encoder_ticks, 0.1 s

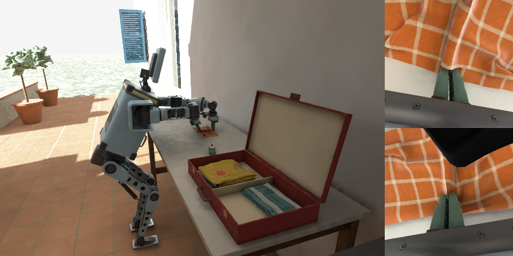R joints 117 -4 -100 77 67 -77 84, 556 91 816, 36 0 -93, 1 -100 1, 3. L joints 113 1 -88 34 84 -85 -147, 678 87 813, 1 0 -100, 0 100 0, 4. Torso joints 359. Base. Camera -104 -1738 1480, 30 90 -31, 95 -32 -3
3380,2008,911,2920,2815,1170,3008,3,3337,2063,1052,2439,3002,1083,379,4,359,0,0,2048

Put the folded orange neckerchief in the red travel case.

3379,2007,910,2918,2815,1171,3007,6,3336,2063,1052,2441,3001,1085,380,7,359,0,0,2048
